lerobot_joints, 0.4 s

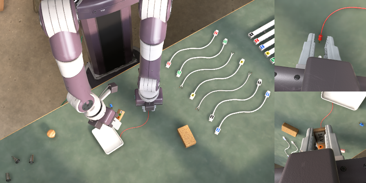R joints 15 39 33 90 61 24 -16, 462 -218 1006, 17 32 -93, -81 -50 -31, 21. L joints -35 85 -13 89 -1 19 13, 420 -63 889, -1 1 -100, -39 -92 -1, 22. Torso joints 904. Camera 912 -329 2270, -37 17 -91, 45 89 -2
{"right_j1.pos": 15.2, "right_j2.pos": 39.3, "right_j3.pos": 33.2, "right_j4.pos": 90.4, "right_j5.pos": 60.5, "right_j6.pos": 23.6, "right_j7.pos": -16.0, "right_grip.pos": 22, "left_j1.pos": -35.1, "left_j2.pos": 84.8, "left_j3.pos": -13.0, "left_j4.pos": 89.4, "left_j5.pos": -0.8, "left_j6.pos": 19.3, "left_j7.pos": 12.9, "left_grip.pos": 23, "t1.pos": 903.7}

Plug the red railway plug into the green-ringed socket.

{"right_j1.pos": 15.2, "right_j2.pos": 39.3, "right_j3.pos": 33.2, "right_j4.pos": 90.5, "right_j5.pos": 60.6, "right_j6.pos": 23.6, "right_j7.pos": -16.0, "right_grip.pos": 0, "left_j1.pos": -35.2, "left_j2.pos": 89.1, "left_j3.pos": -12.8, "left_j4.pos": 84.2, "left_j5.pos": -0.8, "left_j6.pos": 20.1, "left_j7.pos": 13.5, "left_grip.pos": 23, "t1.pos": 903.8}
